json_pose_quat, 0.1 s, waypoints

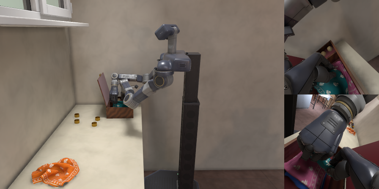R 509 -263 902, 0 2 -100, -14 99 2, 0, tips 15 34 124, 21 47 125, 5 48 125, -12 47 122, -27 49 109. L 410 -276 902, 0 -1 -100, -14 99 -1, 0, tips 15 -38 125, 21 -51 126, 4 -50 126, -13 -47 122, -28 -49 110. Base. Camera 60 1552 1542, 11 -95 -29, -99 -12 0
{"right": {"position": [0.509, -0.263, 0.902], "rotation": [0.000, 0.071, -0.997, -0.009], "gripper": 0.000, "thumb": [0.015, 0.034, 0.124], "index": [0.021, 0.047, 0.125], "middle": [0.005, 0.048, 0.125], "ring": [-0.012, 0.047, 0.122], "little": [-0.027, 0.049, 0.109]}, "left": {"position": [0.410, -0.276, 0.902], "rotation": [0.001, 0.070, -0.998, 0.005], "gripper": 0.000, "thumb": [0.015, -0.038, 0.125], "index": [0.021, -0.051, 0.126], "middle": [0.004, -0.050, 0.126], "ring": [-0.013, -0.047, 0.122], "little": [-0.028, -0.049, 0.110]}, "base": [0.000, 0.000, 0.000]}

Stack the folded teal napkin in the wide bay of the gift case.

{"right": {"position": [0.511, -0.274, 0.893], "rotation": [0.001, 0.069, -0.998, -0.005], "thumb": [0.020, 0.073, 0.104], "index": [0.018, 0.025, 0.113], "middle": [0.005, 0.037, 0.119]}, "left": {"position": [0.412, -0.288, 0.893], "rotation": [-0.002, 0.067, -0.998, 0.005], "thumb": [0.021, -0.081, 0.101], "index": [0.018, -0.027, 0.114], "middle": [0.005, -0.036, 0.119], "little": [-0.028, -0.050, 0.110]}, "base": [-0.001, 0.000, 0.000]}
